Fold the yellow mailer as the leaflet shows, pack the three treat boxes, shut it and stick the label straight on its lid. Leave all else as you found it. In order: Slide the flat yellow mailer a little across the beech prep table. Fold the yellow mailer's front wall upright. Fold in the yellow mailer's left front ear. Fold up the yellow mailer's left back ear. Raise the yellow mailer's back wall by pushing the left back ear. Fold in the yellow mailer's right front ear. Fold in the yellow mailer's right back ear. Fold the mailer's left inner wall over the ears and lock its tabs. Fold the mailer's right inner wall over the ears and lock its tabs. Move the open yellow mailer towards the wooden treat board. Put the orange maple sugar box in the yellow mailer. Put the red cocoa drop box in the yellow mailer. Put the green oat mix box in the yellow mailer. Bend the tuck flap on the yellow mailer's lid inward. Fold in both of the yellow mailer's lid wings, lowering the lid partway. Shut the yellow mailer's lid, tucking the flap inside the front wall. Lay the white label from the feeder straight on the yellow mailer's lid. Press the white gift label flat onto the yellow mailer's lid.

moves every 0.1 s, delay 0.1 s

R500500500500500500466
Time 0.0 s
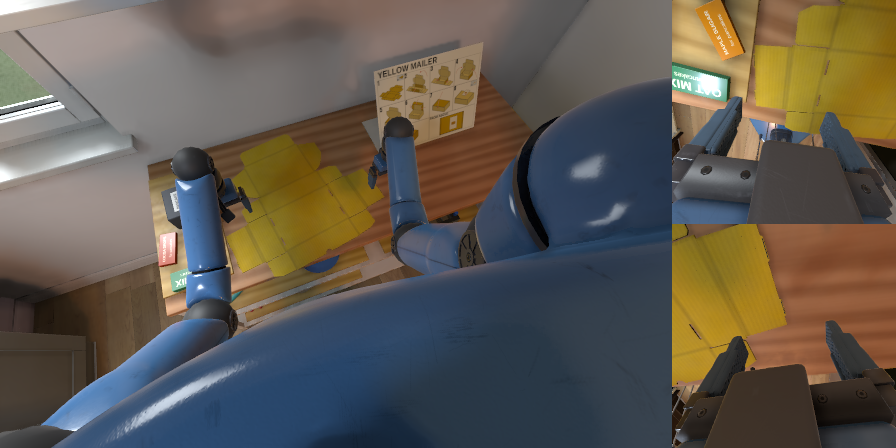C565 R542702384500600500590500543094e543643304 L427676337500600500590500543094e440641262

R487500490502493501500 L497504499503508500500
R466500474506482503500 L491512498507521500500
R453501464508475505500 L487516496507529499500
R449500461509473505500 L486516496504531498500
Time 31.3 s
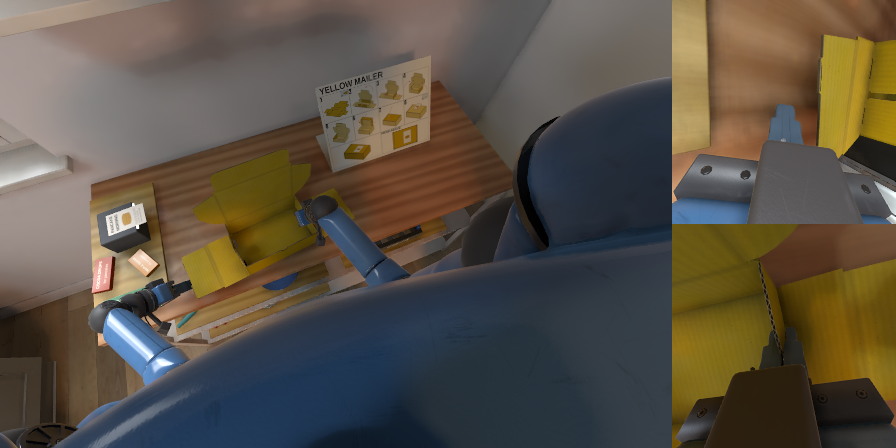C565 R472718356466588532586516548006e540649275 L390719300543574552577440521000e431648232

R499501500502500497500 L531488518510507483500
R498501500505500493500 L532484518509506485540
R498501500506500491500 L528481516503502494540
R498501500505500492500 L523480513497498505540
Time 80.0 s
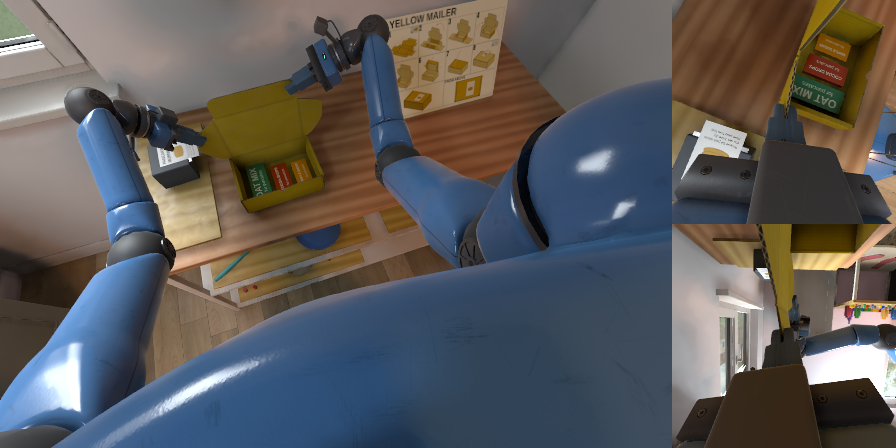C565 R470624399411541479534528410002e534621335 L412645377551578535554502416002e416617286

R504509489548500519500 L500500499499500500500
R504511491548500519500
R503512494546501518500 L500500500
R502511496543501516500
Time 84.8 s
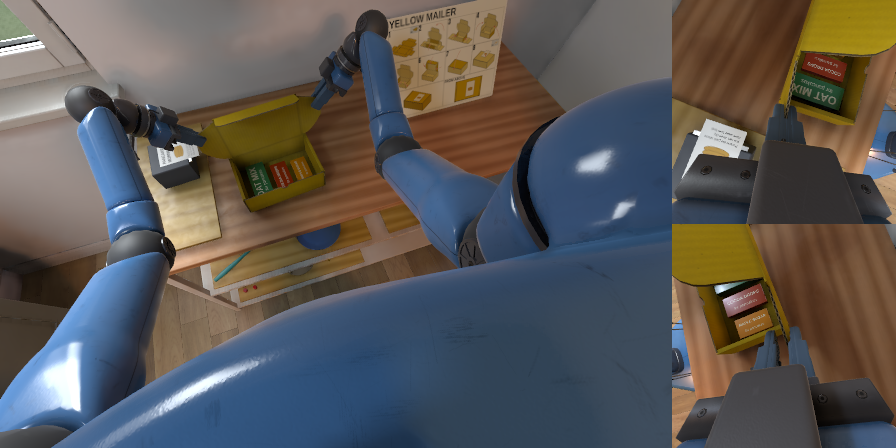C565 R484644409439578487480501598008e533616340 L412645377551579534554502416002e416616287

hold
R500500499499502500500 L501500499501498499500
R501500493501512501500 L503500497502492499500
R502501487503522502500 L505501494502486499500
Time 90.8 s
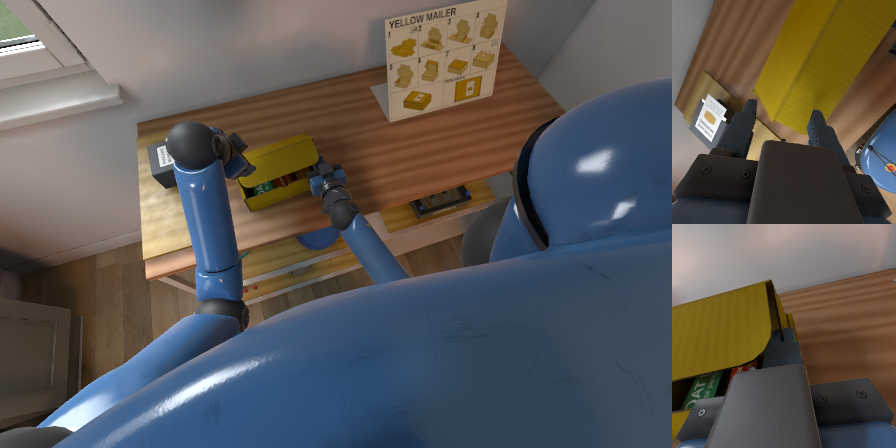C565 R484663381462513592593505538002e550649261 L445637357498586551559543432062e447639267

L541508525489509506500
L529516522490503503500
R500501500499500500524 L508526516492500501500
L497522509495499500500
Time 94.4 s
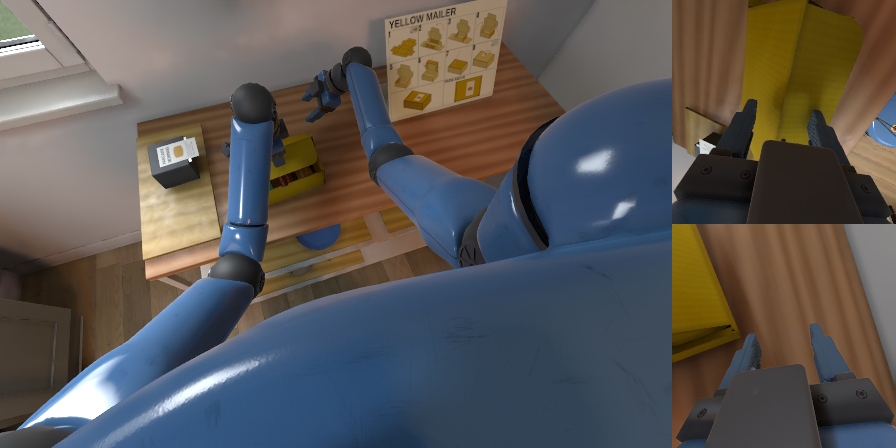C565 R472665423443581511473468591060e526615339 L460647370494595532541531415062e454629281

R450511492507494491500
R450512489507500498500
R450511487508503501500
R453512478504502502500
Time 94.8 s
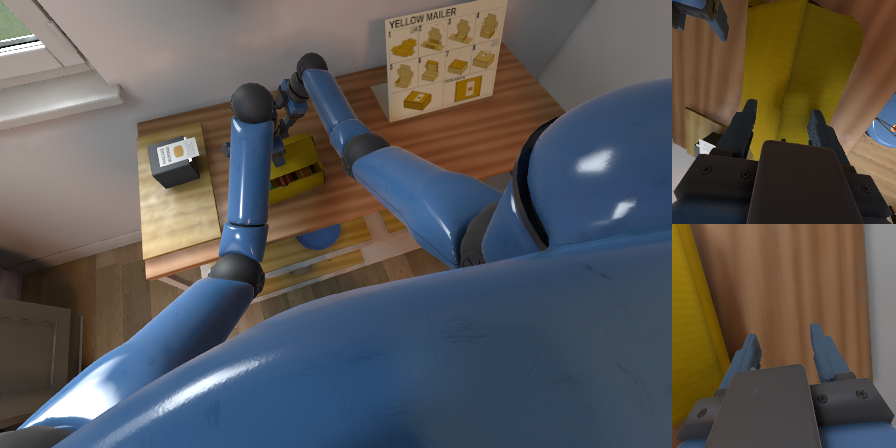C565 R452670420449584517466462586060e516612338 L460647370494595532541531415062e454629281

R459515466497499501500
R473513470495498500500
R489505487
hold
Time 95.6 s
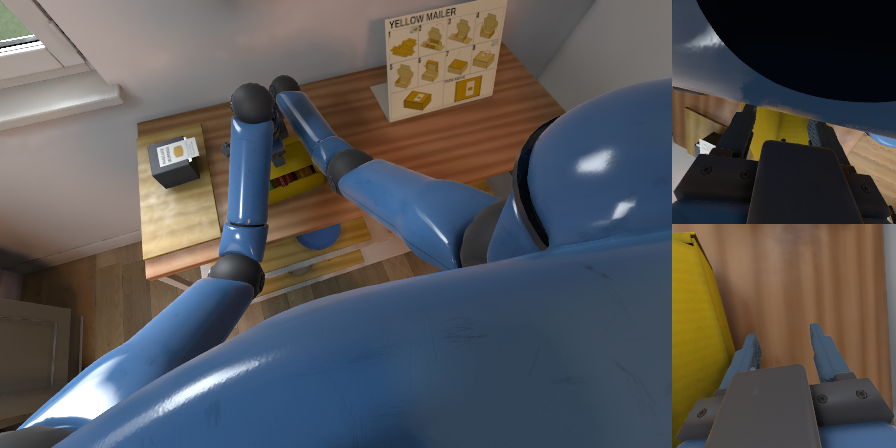C565 R437675408448584515466463587060e508616331 L460647370494595532541531415062e454629281

R499506493496497499500 L498504505505500502500
R499504495497498499500 L497508507507500504500
L496510508509500504500
R500501499499500500500 L496512508506500503500
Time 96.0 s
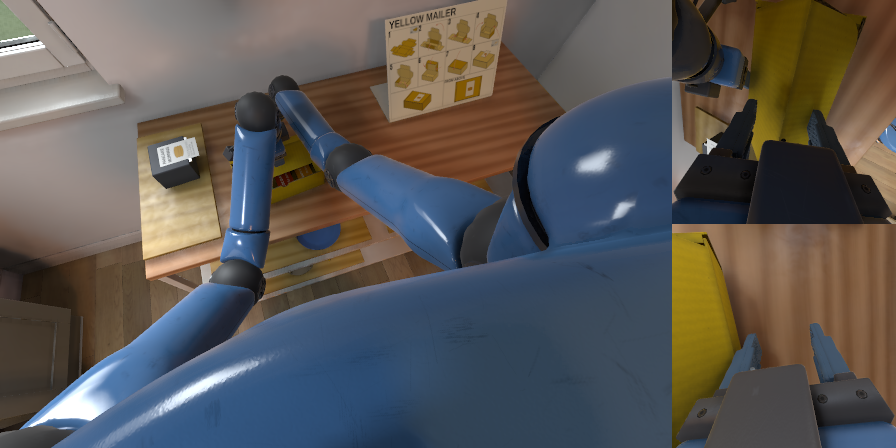C565 R437676407449585510463467587059e507613333 L459650372490591540540540418062e454631279

L497513507502500501500
L498515504500500500500
L500517499499500499500
L501519497497500498500
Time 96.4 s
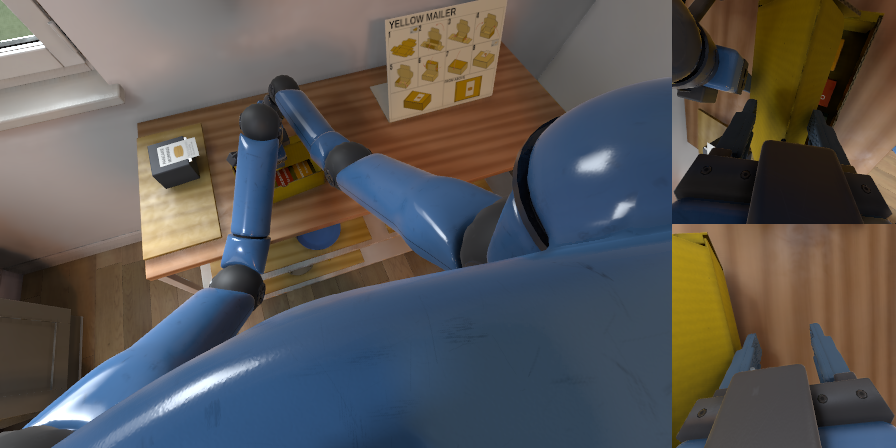C565 R437676406449585509463468587059e507613333 L458655374489590542540543419062e454632277

L502520496495500498500
L502520496495500498500
L502520496495500498500
L501514497497500498500
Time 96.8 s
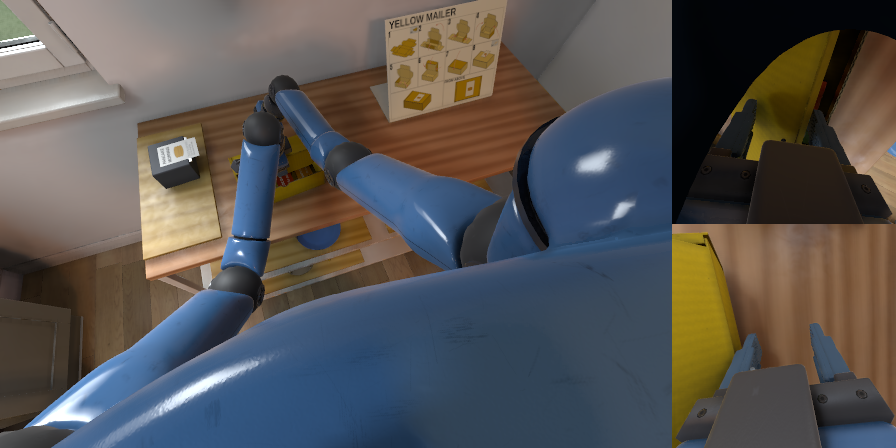C565 R437676407449585509462468587059e507613333 L459663373492593536541537416063e454633276

L501507497498500498515
L504505490494500497500
L508506482490500496500
L507511484488500495500
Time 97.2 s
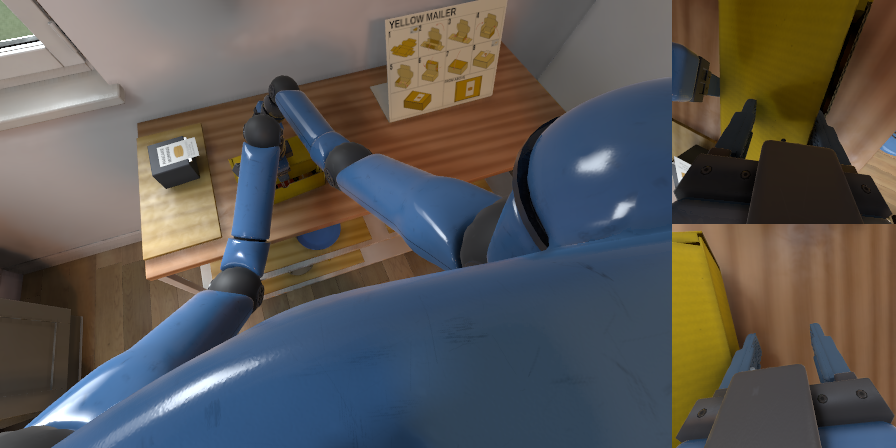C565 R437677406449585509462468587060e507613333 L460665369494595531542530414063e454633275

L505515490487500495500
L502517495486500496500
L502516496487500496500
L501509497492499498500
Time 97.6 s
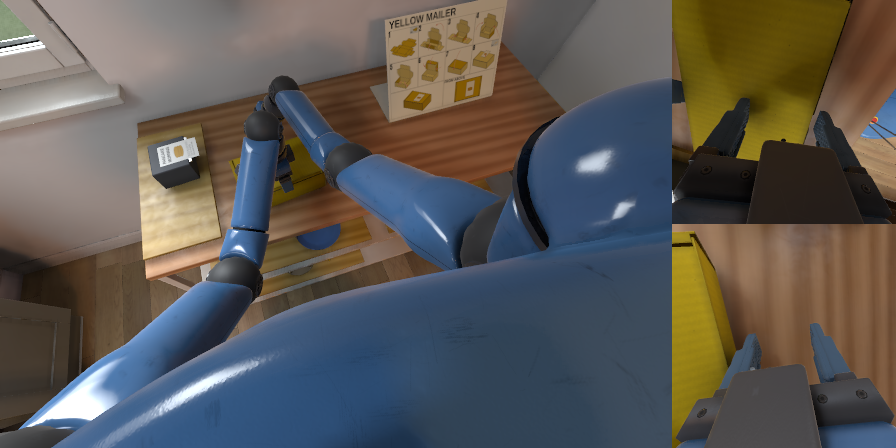C565 R437677406449585509463468587060e507613333 L462672366501599511543509410078e453629281

L501503498
L501503498499500499500
hold
hold
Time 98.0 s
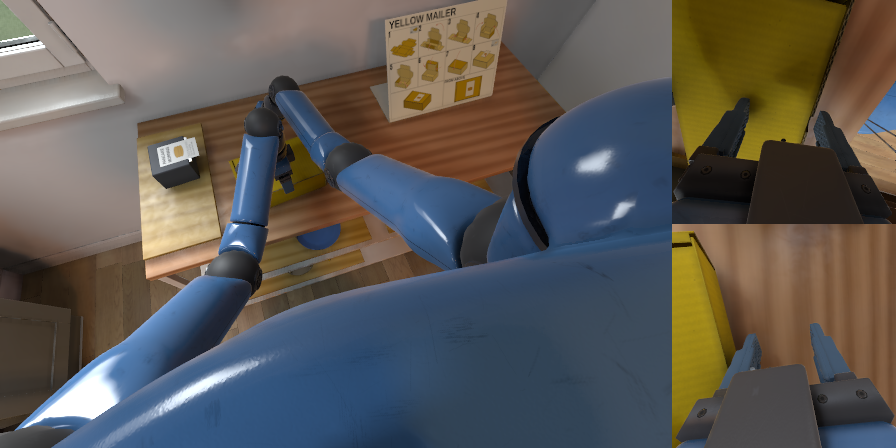C565 R437677406449585510463468587060e507613333 L462672366501600510544508410078e453628282

hold
hold
R499484501 L501480498
R498469503 L497460499501499501460
R498463504 L476466506510495507460
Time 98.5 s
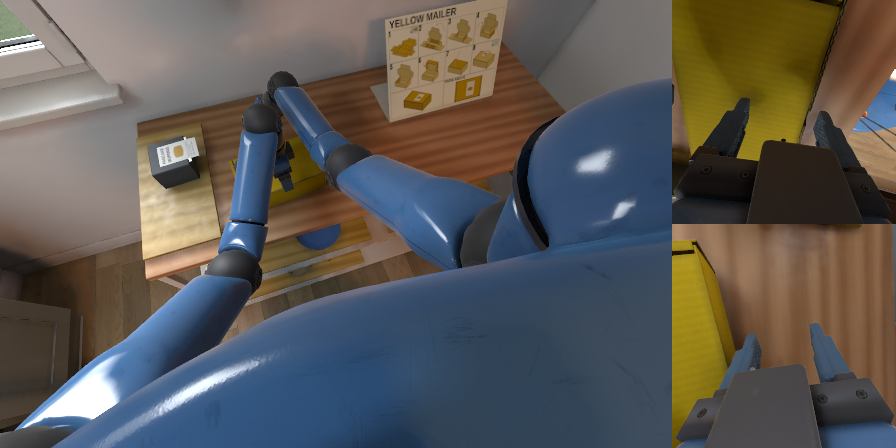C565 R437672407449585510463468587060e507614332 L462666365501600509544508410078e453628282

R500466502498502500460 L454484511519491513460
R509478497491510503460 L444492513523490515460
R519492492483518506460 L443493513524489516500
R524499491479522507500 L443493514525489517500
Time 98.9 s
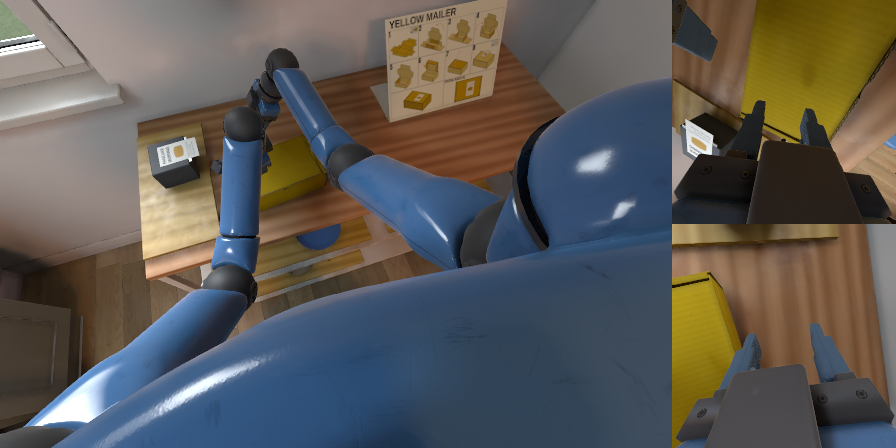C565 R439660407447584507473475593060e509614333 L442659370480592535550540423038e451633276

R524499491478523507460 L445492514525489517500
R524499491478523507460 L444492514525489517500
R524499490478522507500 L443493513525489517500
R523498490479522507500 L443493513524489517500
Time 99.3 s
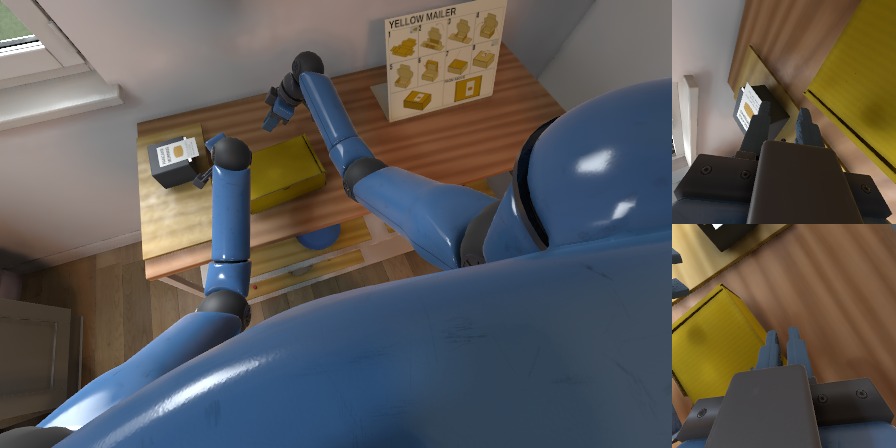C565 R450659403439579500510507599005e516621330 L417657376452565558546576453033e447639265

R522498491479523507500 L448493512523490516500
R523499492478523508500 L469495507515494511500
R524498492478523508500 L491497502
R524497492479523507500
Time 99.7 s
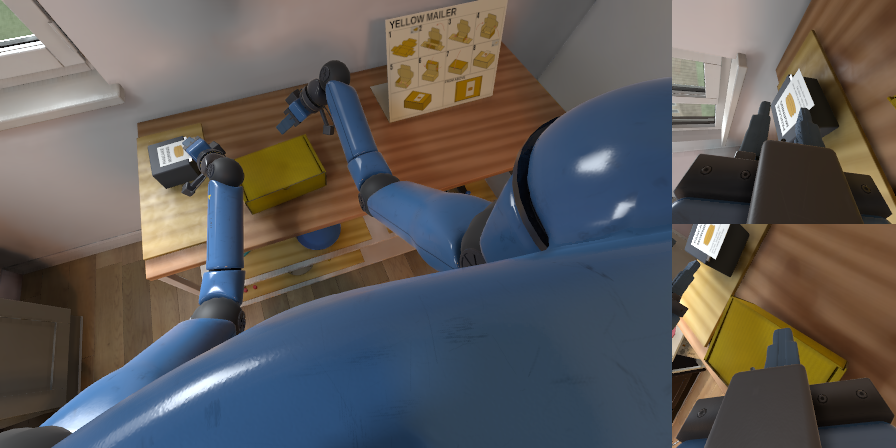C565 R460659399430572498540541582000e525628325 L400655380435539565534592480033e444641262

R522498493481521506500 L501499500
R513499495488512504500
hold
R499500500499500500500
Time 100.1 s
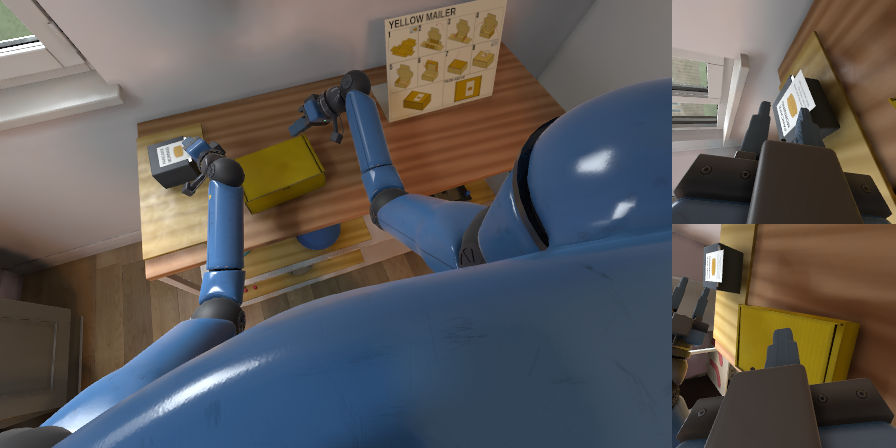C565 R468658396425566501554561559000e531634320 L400654380435538565534592480033e444641262

hold
hold
hold
hold
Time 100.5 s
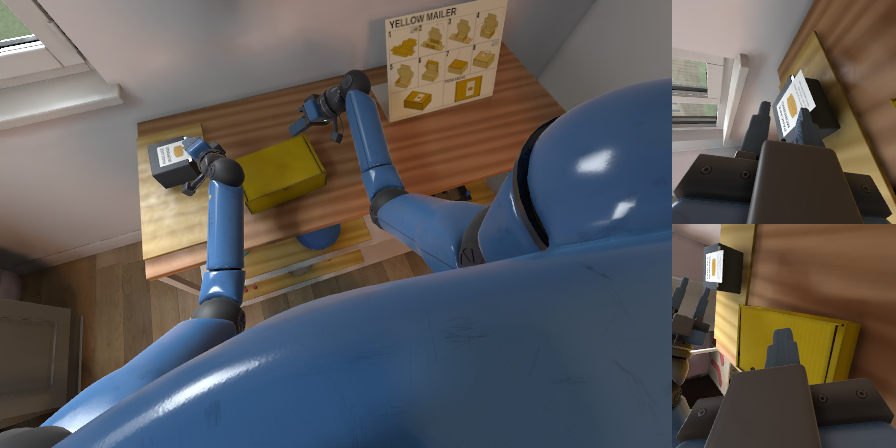C565 R468658396425566500554561558000e531633320 L400654380435538565534592480033e444641262

L500499499
L500499499
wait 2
L499511500511504501500
L498521501522508501500
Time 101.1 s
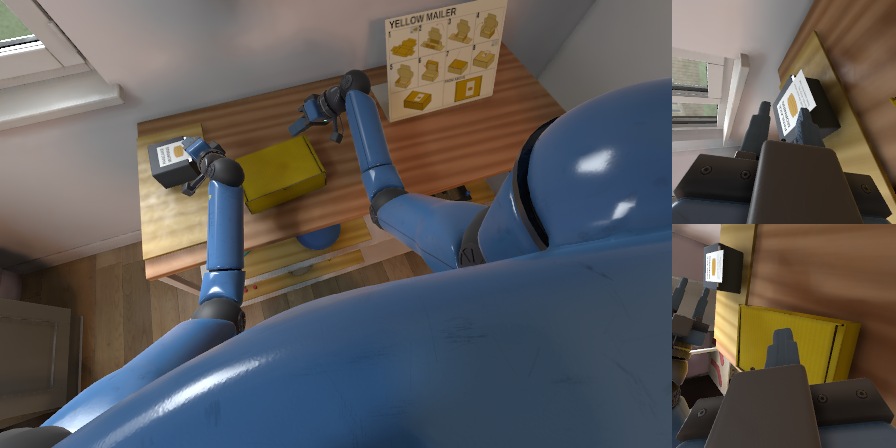C565 R468658396425566500554561559000e531633320 L400654380435538565534592480033e444641262

L499523500522509501500
L500519499518508501500
L501516500514507501500
L500512501510505500500
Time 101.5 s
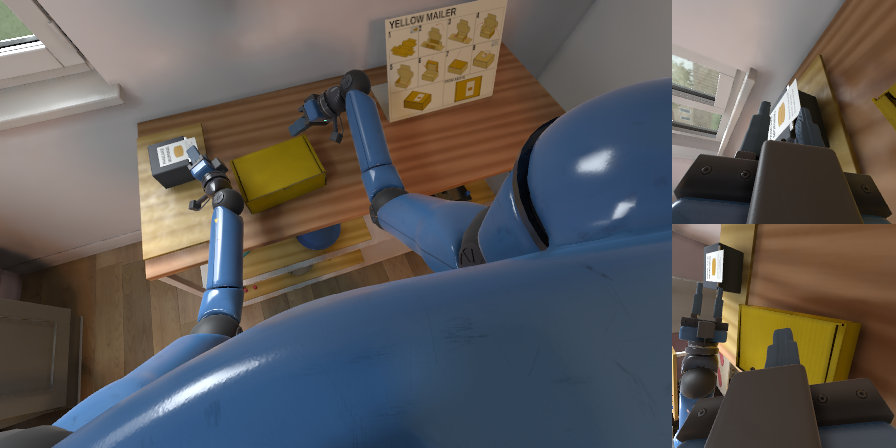C565 R468658396425566500554561559000e531633320 L399663380443514581531595505033e443644254

L497506506506503500500
L493502511
L491501514
L491501515500500500468
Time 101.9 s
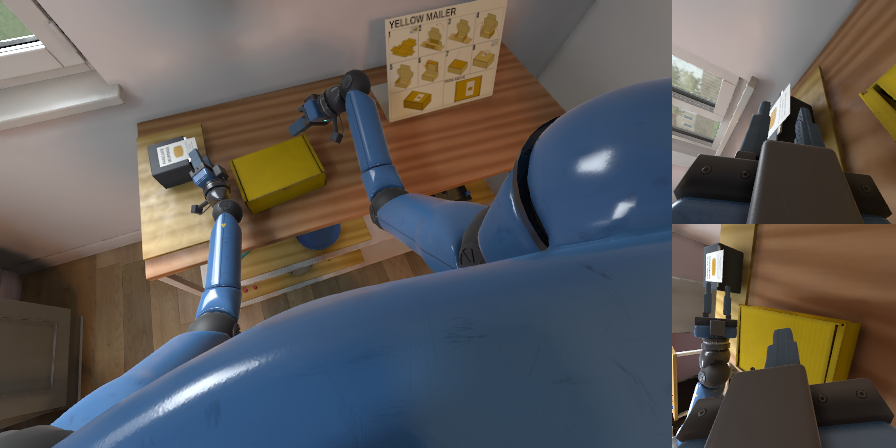C565 R468658396425566500554561559000e531633320 L397667384447506585531594513033e441642259

L494500510
hold
hold
L500499499
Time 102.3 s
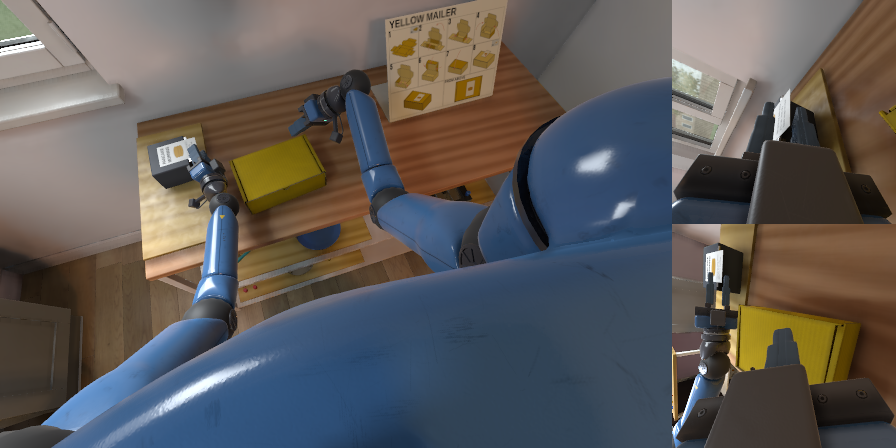C565 R468658396425566500554561559000e531633320 L395667387447506585531594513017e440641261

hold
hold
hold
L501486499499501498500
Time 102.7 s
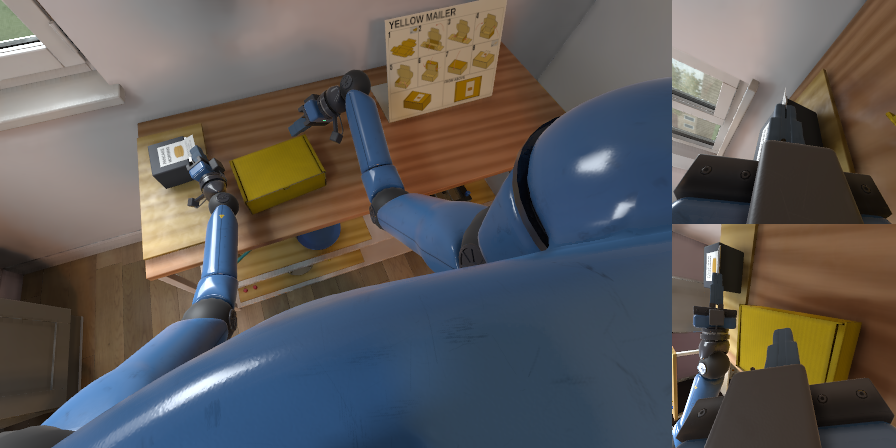C565 R468658397425566500554561559000e531633321 L395666387447505585530594513000e440641262

L502467499499503498500
L505462499500505498500
L509477497499507498500
L511489497499509498500
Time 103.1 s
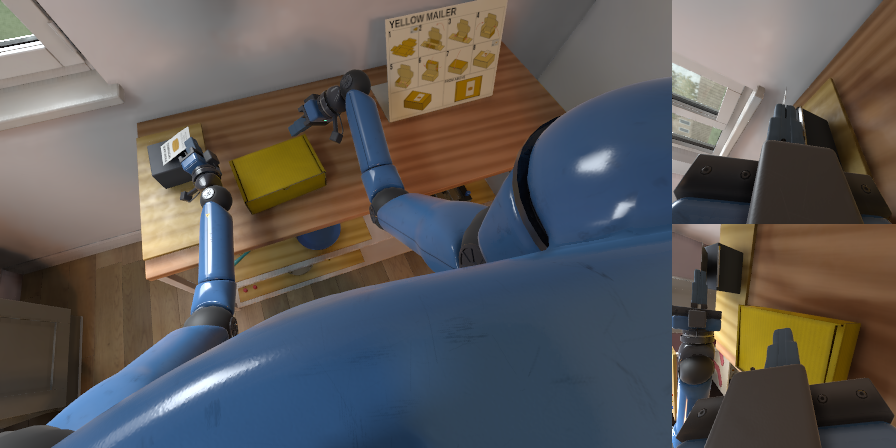C565 R468658396425566500554561559000e531633320 L397654387452508587534594511000e440643256

L511493497499509497500
L511493498499509497500
L511494497499509498500
L512495496499510498500
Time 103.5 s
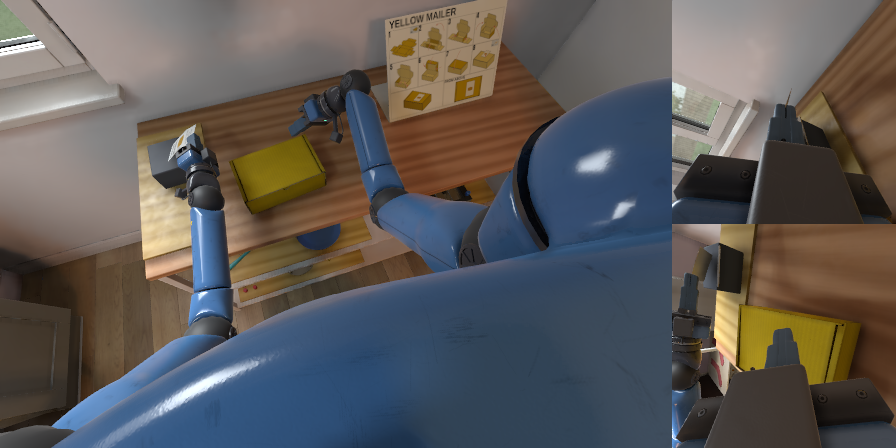C565 R468658396425566500554561559000e531633320 L401651385463511592538592505000e440644253

L515498496499511497500
L516500496499511497500
L516500496499511497500
L517500496499511497500
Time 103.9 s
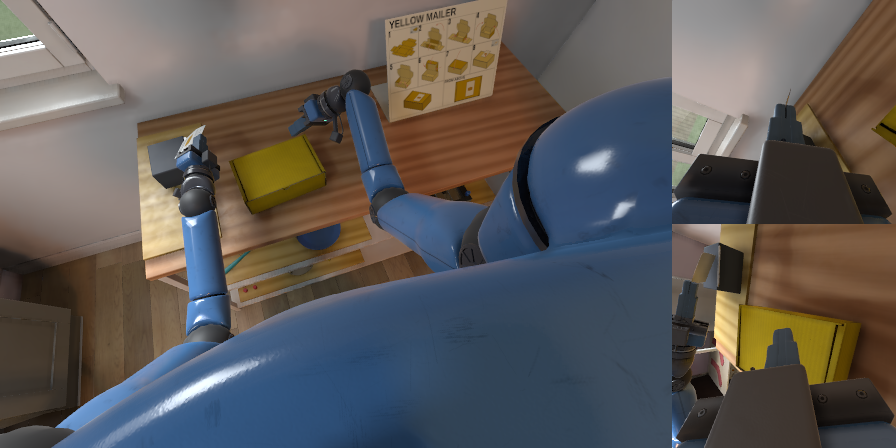C565 R468658396425566500554561559000e531633320 L408650384480513597542591496000e440646249

L521500495499514496500
L528500493498519495500
L533500492498522494500
L537500491498525493500
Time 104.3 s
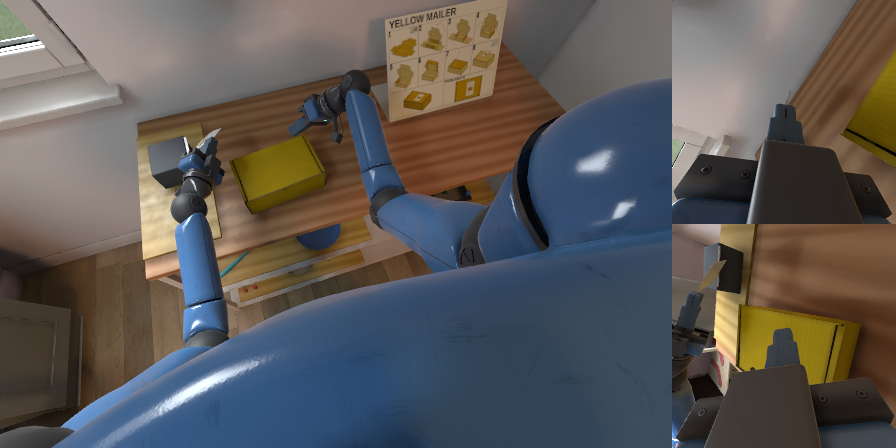C565 R468658396425566500554561559000e531633320 L418650381505517598546587483000e439646247

L540500490497527493500
L541500490497528492500
L540501490497528492500
L540501490497528493500
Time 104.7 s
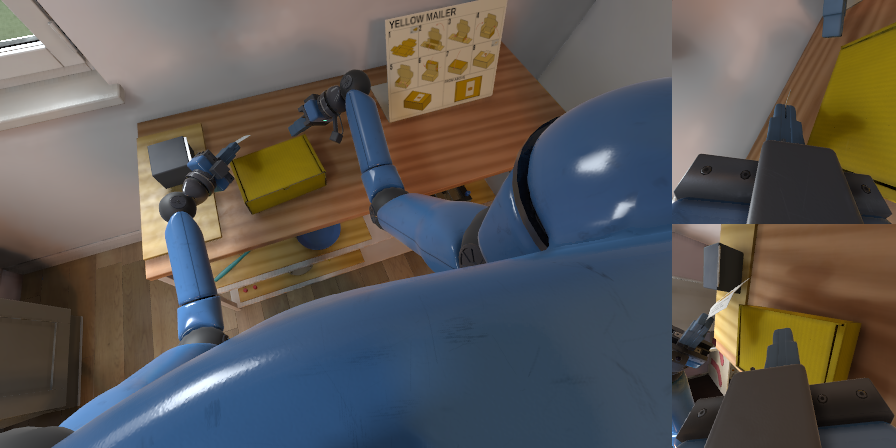C565 R468658396425566500554561559000e531633320 L434650377541517590545582464000e437645250

L541501489497528492500
L541501489497527492500
L537503489497525494500
L524508488498515496500
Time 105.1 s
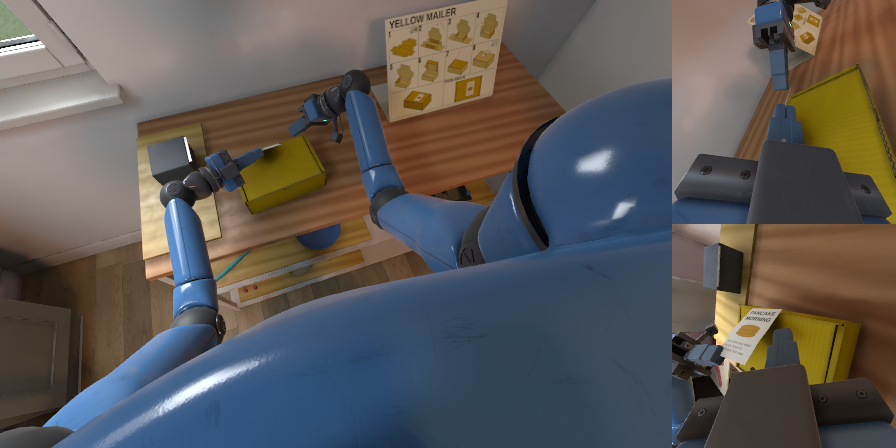C565 R468658396425566500554561559000e531633320 L452651373575513565535575444000e434641259

L511514488499505499500
L506518488
L505516489
L503509494
